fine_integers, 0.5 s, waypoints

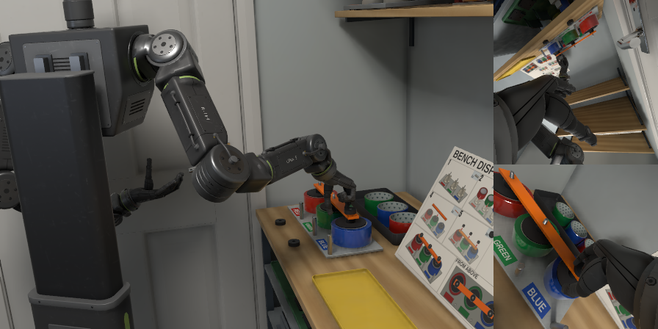R 258 -549 103, 0 1 -100, 71 -70 -1, 27, tips 12 12 105, 13 65 105, 5 37 62, -8 34 56, -18 33 50. L 251 -72 204, 28 -39 88, -1 91 41, 81, tips 13 10 103, 18 -89 104, 3 -90 105, -11 -90 102, -24 -88 86. Base. Camera -1088 -735 607, 92 29 -27, 28 -96 -7
25822,-54885,10260,-28936,-12073,-30,2653,1224,1157,10454,1347,6475,10525,531,3665,6241,-831,3390,5561,-1808,3315,4987,25138,-7189,20402,4210,2773,698,8060,1265,1045,10327,1772,-8908,10424,335,-8957,10524,-1052,-9009,10211,-2364,-8790,8572,0,0,0

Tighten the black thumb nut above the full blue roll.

26426,-55643,12422,-28044,-13996,-31,2626,1230,1155,10453,1226,6515,10569,529,3667,6252,-833,3413,5480,-1750,3292,4980,25087,-7225,20413,4212,2776,698,8060,1263,1034,10330,1773,-8906,10425,333,-8955,10524,-1054,-9008,10211,-2366,-8789,8573,-5,-3,-4
